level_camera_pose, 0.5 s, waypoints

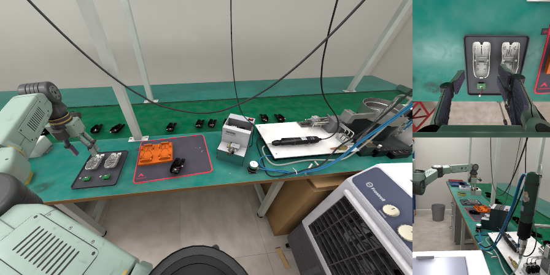R -494 450 430, 0 100 0, 99 0 11, 64. Base. Camera 507, 0 66 75, 100 0 0
R376613357500600500599500511064 B500500500

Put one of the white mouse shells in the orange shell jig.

R377627358500600500599500511061
